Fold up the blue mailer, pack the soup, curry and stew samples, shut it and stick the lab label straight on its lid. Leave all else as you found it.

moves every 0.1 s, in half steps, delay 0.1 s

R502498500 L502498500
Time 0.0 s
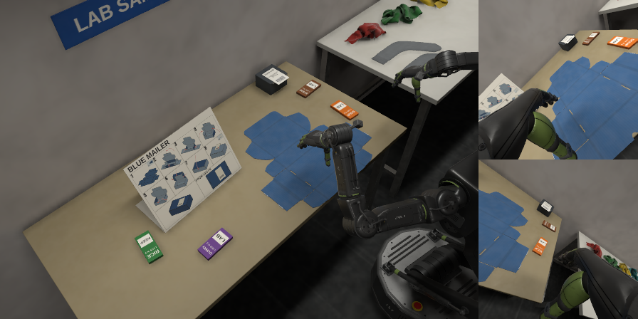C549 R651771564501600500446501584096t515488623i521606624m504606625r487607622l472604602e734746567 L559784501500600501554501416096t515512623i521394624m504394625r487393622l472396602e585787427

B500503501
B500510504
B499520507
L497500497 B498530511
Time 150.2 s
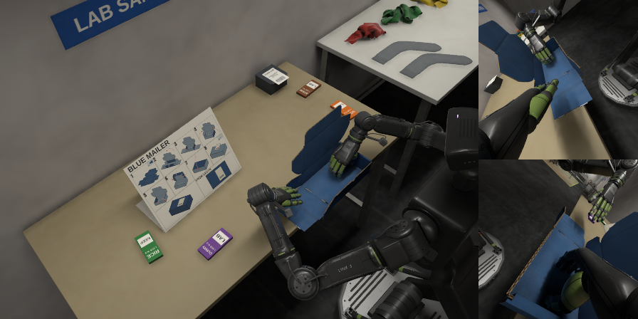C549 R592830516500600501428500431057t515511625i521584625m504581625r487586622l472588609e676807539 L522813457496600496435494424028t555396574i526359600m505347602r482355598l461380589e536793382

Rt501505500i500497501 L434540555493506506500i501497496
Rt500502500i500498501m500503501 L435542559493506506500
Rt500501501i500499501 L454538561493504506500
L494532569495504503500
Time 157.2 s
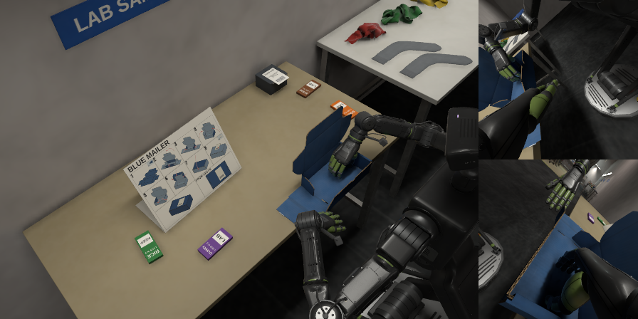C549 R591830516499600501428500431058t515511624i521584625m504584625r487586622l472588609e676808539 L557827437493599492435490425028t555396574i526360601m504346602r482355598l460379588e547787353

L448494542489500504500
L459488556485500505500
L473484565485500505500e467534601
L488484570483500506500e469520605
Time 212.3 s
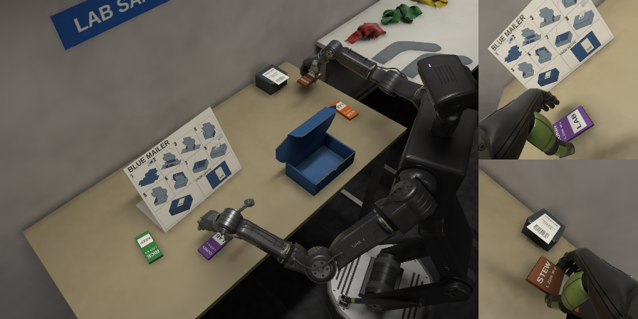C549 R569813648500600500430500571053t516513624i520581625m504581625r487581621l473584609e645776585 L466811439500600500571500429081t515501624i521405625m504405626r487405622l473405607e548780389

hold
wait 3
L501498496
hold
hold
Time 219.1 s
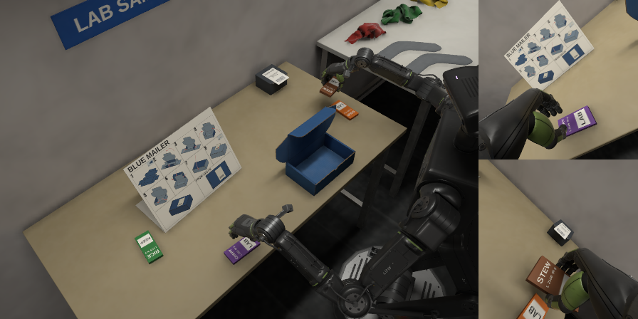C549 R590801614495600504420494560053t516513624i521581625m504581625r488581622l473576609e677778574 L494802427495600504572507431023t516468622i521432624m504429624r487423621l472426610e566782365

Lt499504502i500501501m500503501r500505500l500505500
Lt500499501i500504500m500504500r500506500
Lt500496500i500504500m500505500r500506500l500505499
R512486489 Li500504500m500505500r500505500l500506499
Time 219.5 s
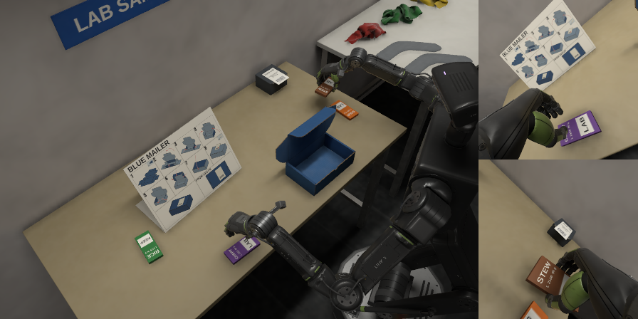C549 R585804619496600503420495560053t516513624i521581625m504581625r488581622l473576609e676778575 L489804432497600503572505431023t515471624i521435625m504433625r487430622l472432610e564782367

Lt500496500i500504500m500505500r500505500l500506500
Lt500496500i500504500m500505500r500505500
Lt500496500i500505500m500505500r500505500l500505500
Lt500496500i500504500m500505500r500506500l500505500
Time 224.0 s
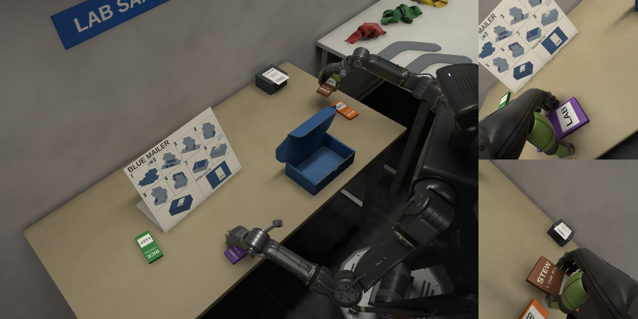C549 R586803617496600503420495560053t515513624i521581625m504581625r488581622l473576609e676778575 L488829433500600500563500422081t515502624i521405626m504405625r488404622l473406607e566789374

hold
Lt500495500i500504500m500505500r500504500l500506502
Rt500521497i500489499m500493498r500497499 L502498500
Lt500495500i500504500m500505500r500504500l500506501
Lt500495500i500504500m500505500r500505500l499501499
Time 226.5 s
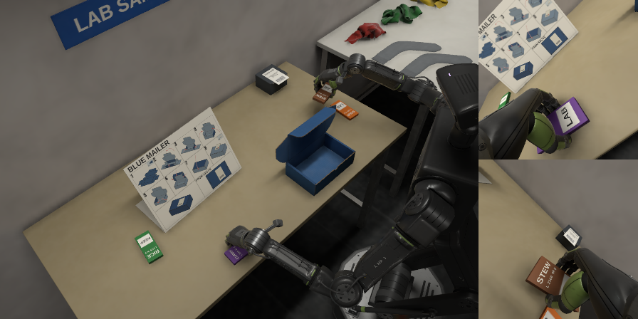C549 R578803602496600503418495557053t515513624i521580625m504581625r488581621l473576609e671781573 L488829433500600500563500422053t516487625i521419626m504419625r487420621l473414609e566789374

R478496454
R491498475500498500500
L502498498i500512498l499501500
L502488498
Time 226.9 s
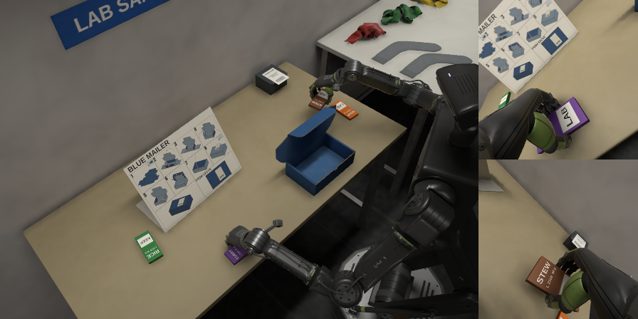C549 R575803596495600503417494555053t515513624i521580625m504581625r488581621l473576609e668783573 L488829433500600500563500422053t516487625i521419626m504419625r487420621l473415609e566789374

L502472500
L500444500t499479497i500511499l500502500
L500426500
L502430500
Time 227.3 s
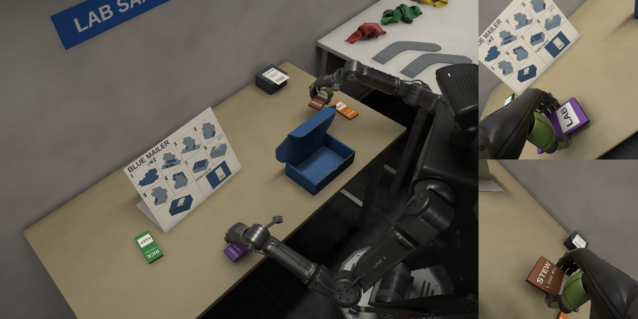C549 R575803596495600503417494555053t515513624i521580625m504581625r488581621l473576609e668783573 L488819433500600500563500422053t515487625i521420625m504419625r487420621l472417609e564786373

L502444500
L502468500m501506499l500502500
hold
L502496498
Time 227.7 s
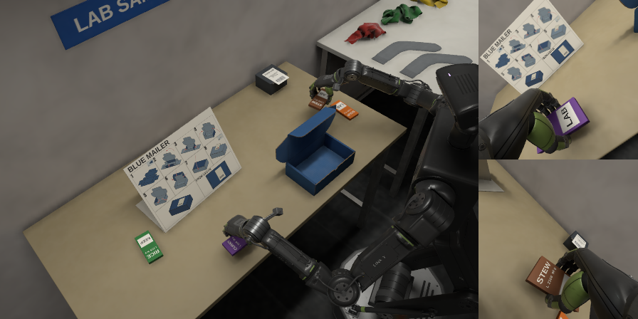C549 R575803596495600503417494555053t515513624i521580625m504581625r488581621l473576609e668783573 L488812433500600500563500422053t515487625i521420625m504419625r487420621l473418609e562784372

R502496498
Ll500502500
L502498500
hold
L502498502
Lr501503500l500502500
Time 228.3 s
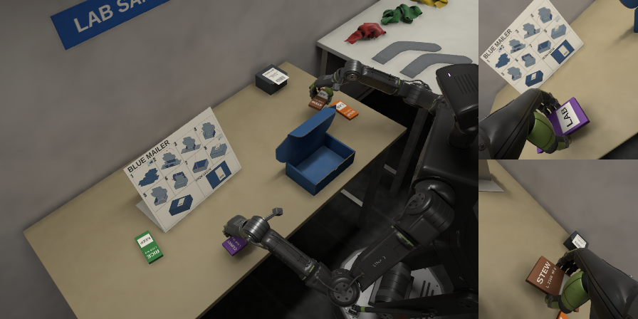C549 R575803596495600503417494555053t515513624i521580625m504581625r488581621l473576609e668783573 L488812433500600500563500422053t515487625i521420625m504419625r487420621l473421609e562783372

hold
hold
B498501495
B495506482
B491511464
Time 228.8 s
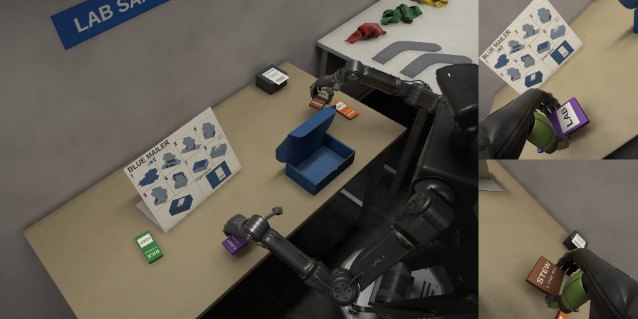C549 R578803597495600503418495557053t515513624i521580625m504581625r488581621l473576609e672783571 L488812436500600500561500421053t515487625i521420625m504419625r488419622l473423609e561784373

Rt501521497m501493499 B487516450
B485518444
B485517445
B487514453
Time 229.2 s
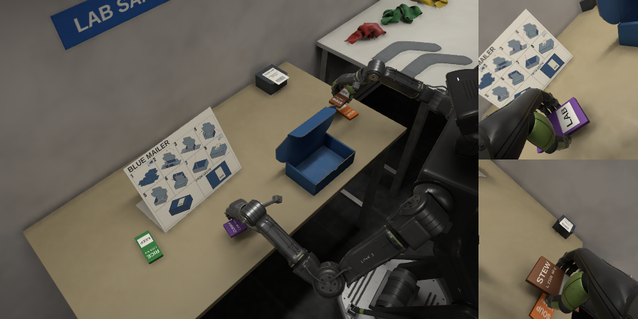C549 R605802597496600504428494569053t516513624i521580625m504581625r488581621l473576609e693783557 L490812453500600500547500412053t515487625i521420625m504419625r488419622l473423609e551783380

B491510468
B497504487
hold
hold
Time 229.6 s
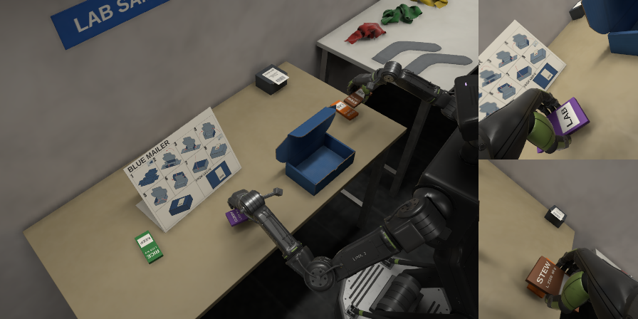C549 R614803596496600504433494574053t516513624i521580625m504581625r488581621l473576609e700783551 L491812460500600500542500409053t515487625i521420625m504419625r488419622l473423609e548784383

hold
hold
hold
hold
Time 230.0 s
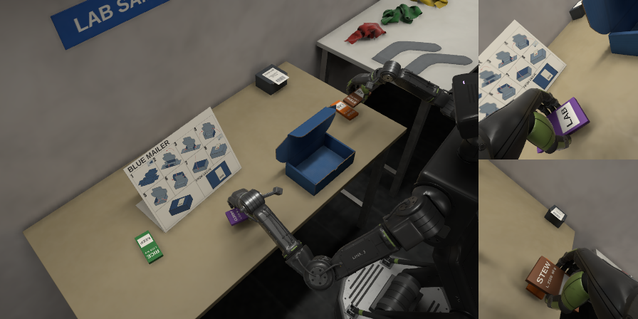C549 R614803597496600504432494573053t516513624i521580625m504581625r488581621l473576609e700783552 L491812460500600500542500409053t515487625i521420625m504419625r488419622l473423609e548784383

hold
hold
Lt501479497m500506499l500501500
R501494496
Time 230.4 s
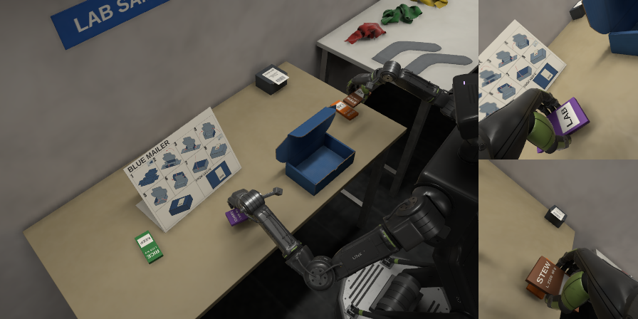C549 R614803597496600504432494574053t516513624i521580625m504581625r488581621l473576609e699783552 L491812460500600500542500409053t515487625i521420625m504419625r488419622l473423609e548784383

R500480482505500505500
R497464466510500508500
R493450446513500512500
R487444429516500515500
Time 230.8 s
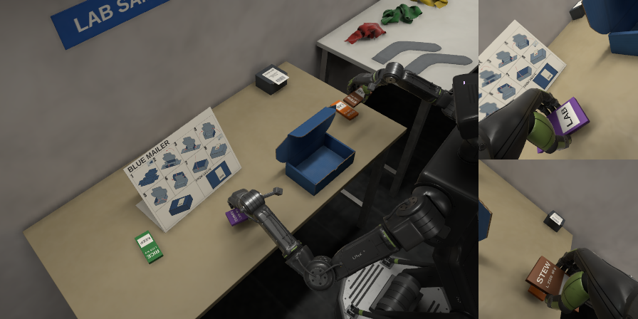C549 R613798592492599509433488573053t516513624i521580625m504581625r488581621l473576609e701783551 L491812460500600500542500409053t516487625i521420625m504419625r488419622l473423609e548784383

R484458416513500512500
R480478406
R477492401
R476496399
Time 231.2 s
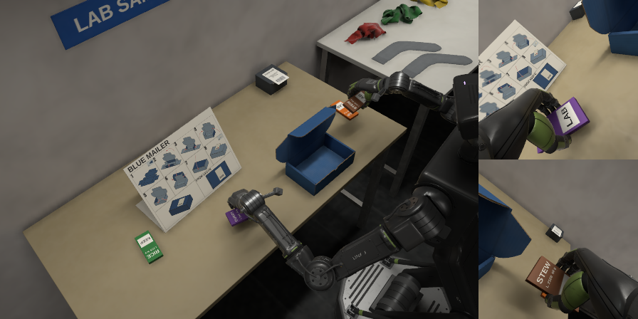C549 R608790570485598516434478572053t516513624i521580625m504581625r488581621l473576609e697787549 L491812460500600500542500409053t516487625i521420625m504419625r488419622l473423609e548784383

R477502401498500498500
R477510405495500495500
R478530415487500488500
R480548427480500482500
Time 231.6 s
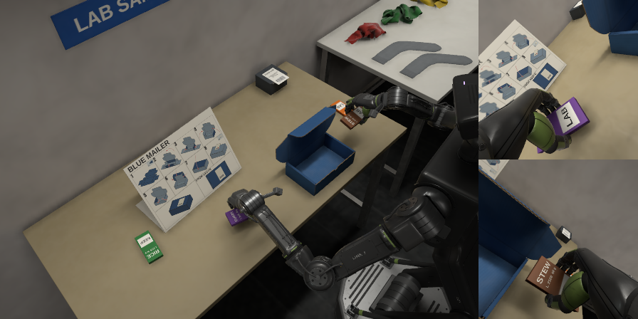C549 R602794549489599512434484573053t516513624i521580625m504581625r488581621l473576609e684793546 L491812460500600500542500409053t516487625i521420625m504419625r488419622l473423609e548784383

R484546446480500482500
R490536463484500485500
R498520480490500492500
hold
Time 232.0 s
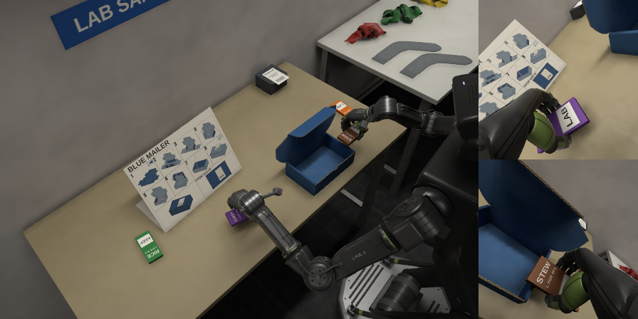C549 R599802540500600500433500574053t516513624i521580625m504581625r488581621l473576609e676796542 L491812460500600500542500409053t516487625i521420625m504419625r488419622l473423609e548784383

hold
hold
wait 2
R502498502
R503498503
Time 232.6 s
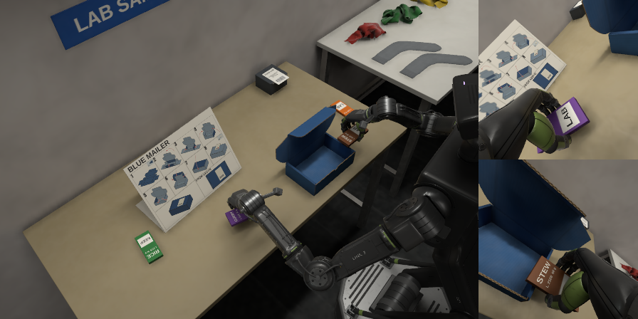C549 R600802540500600500433500574053t516513624i521580625m504581625r488581621l473576609e676796542 L491812460500600500542500409053t516487625i521420625m504419625r488419622l473423609e548784383

hold
R504498501
hold
hold
R485500487
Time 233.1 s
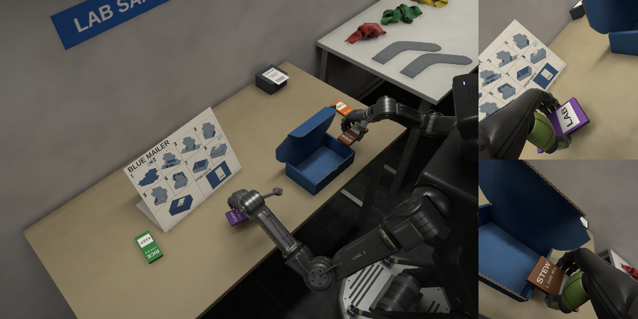C549 R600803541500600500433500574053t516513624i521580625m504581625r488581621l473576609e677796542 L491812460500600500542500409053t516487625i521420625m504419625r488419622l473423609e548784383

R465504473
R446508456
R429508446
R420512444
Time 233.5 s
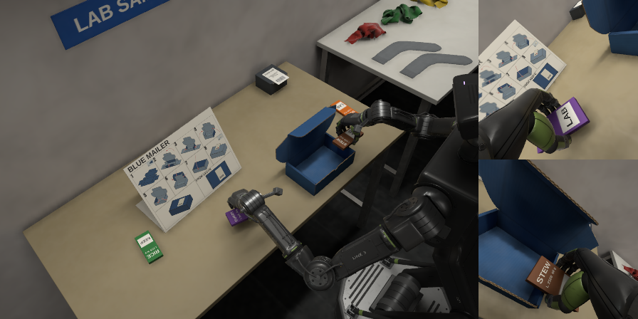C549 R590804534500600499433500574053t516513624i521580625m504581625r488581621l473576609e664798538 L491812460500600500542500409053t516487625i521420625m504419625r488419622l473423609e548784383

R421518445e427496467
R429528454e443494471
R438540466e460488486
R456556485e484496493
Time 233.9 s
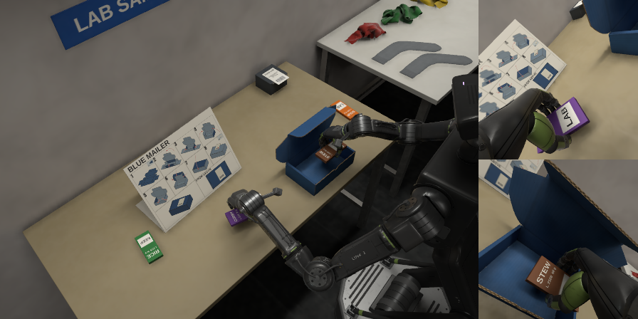C549 R572810523501600500433501574053t516513624i521580625m504581625r488581621l473576609e651796532 L491812460500600500542500409053t516487625i521420625m504419625r488419622l473423609e548784383

R475568499e504510491
R489568504
R495558505
R501542504
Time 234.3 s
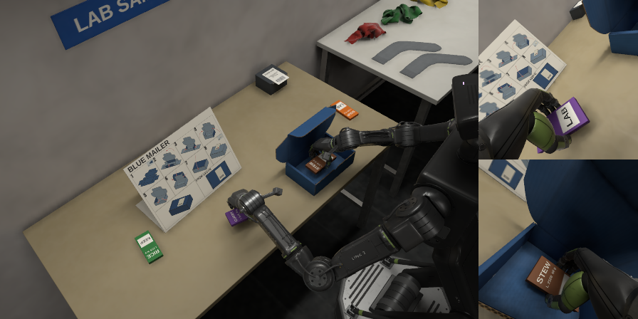C549 R566825522500600500433500574053t516513624i521580625m504581625r488581621l473576609e652799530 L491812460500600500542500409053t516487625i521420625m504419625r488419622l473423609e548784383

R502524502
R504510501
hold
hold
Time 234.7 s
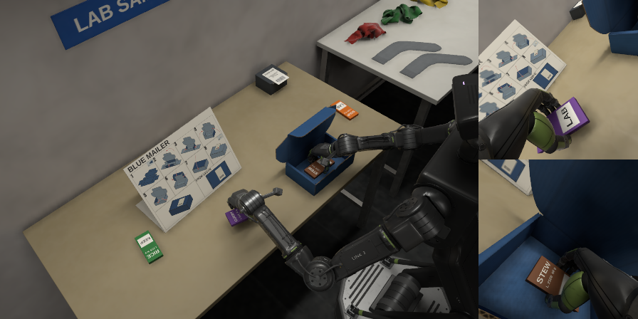C549 R566830522500600500433500574053t516513624i521580625m504581625r488581621l473576609e654800529 L491812460500600500542500409053t516487625i521420625m504419625r488419622l473423609e548784383

hold
Rt500511499i500495500m500497500r500499500
Rt501500500i500499500m500499500r500499500
Rt500498500i500502500m500502500r500502500l500502500
Rt500496500i500504500m500504500r500504500l500505500
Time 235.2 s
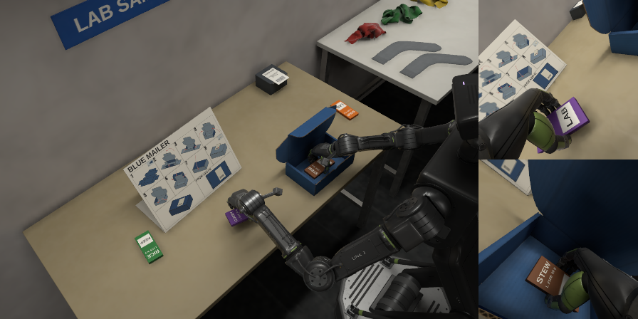C549 R566830522500600500433500574056t516510624i521582625m504581625r488581621l473577609e654800529 L491812460500600500542500409053t516487625i521420625m504419625r488419622l473423609e548783383

Rt499490500i500511500m500511500r500511500l500513500
Rt499487500i500513500m500512500r500513500l500517498
Rt499491500i500509500
Rr500504500l500506498
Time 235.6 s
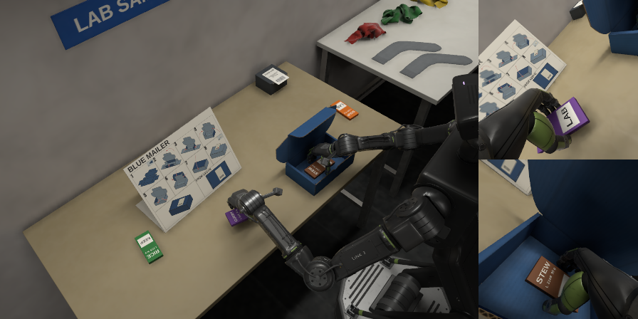C549 R566830522500600500433500574081t515498624i521595625m504594625r488594621l473594607e654800529 L491812460500600500542500409053t516487625i521420625m504419625r488419622l473423609e548783383

hold
Rt500501500
L506496501
L511494504500498500500
L530492516500496500500
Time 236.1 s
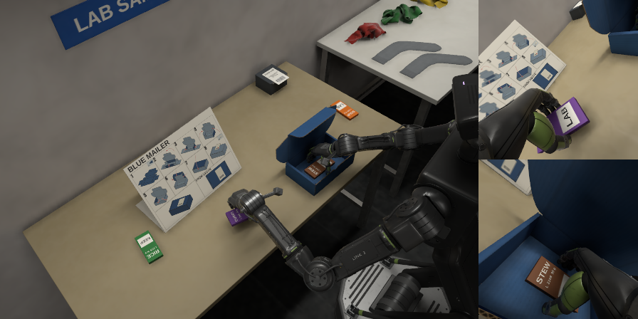C549 R566830522500600500433500574081t515499624i521595625m504595625r488595621l472596607e654800529 L491812460500600500542500409053t516487625i521420625m504419625r488419622l473423609e548784383

R502496500 L559486534500492500500
R502494500 L580482546500488500500
R504488499 L589480552500486500500
R506468499 L593480554500486500500
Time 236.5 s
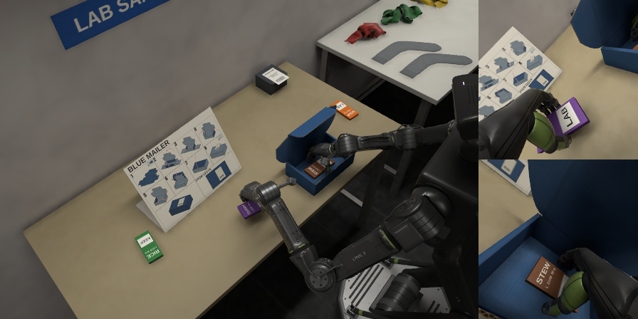C549 R566829522500600500433500574081t515499624i521595625m504595625r488595621l472596607e653800529 L507809469500600500550500413053t516487625i521420625m504419625r488419622l473423609e550787384

R505436497 L593480554500486500500
R516416499 L594480555500486500500
R535416503e493474524 L594480555500486500500
R556428514 L594480555498486500500
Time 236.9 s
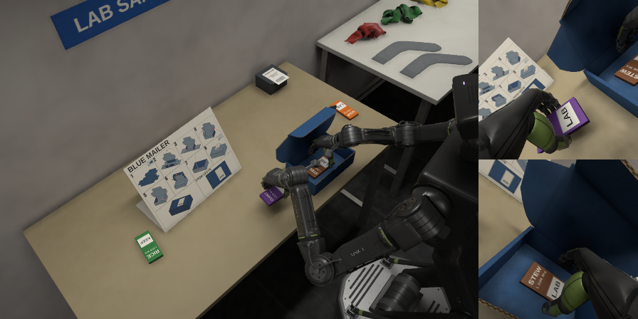C549 R570813522500600500433500574081t515499624i521595625m504595625r488595621l472596607e651796532 L527805481500600501559501419053t516487625i521420625m504419625r488419622l473423609e552792394

R576444529 L594478555498486500500
R587462541 L584480547500488500500
R591478552 L563484536500492500500
R590488558500498498500 L540490522500496498500
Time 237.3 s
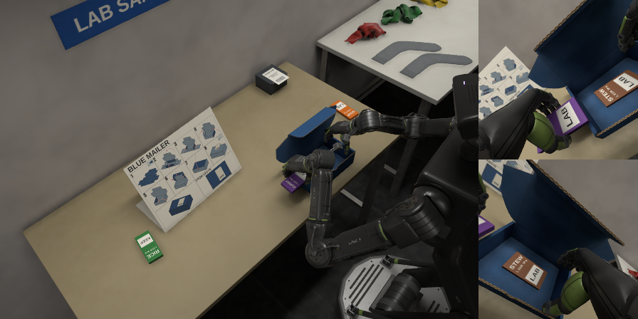C549 R585804529499600500433500574081t515499624i521595625m504595625r488595621l472596607e659795538 L544802491499600500566501425053t516487625i521420625m504419625r488419622l473423609e554795406

R588492559500494500500 L518496508500498498500
R582494556502486502500e614480537 L504498499t502479497r499503500
R573496556502472502500e626468532
R571500554502460502500
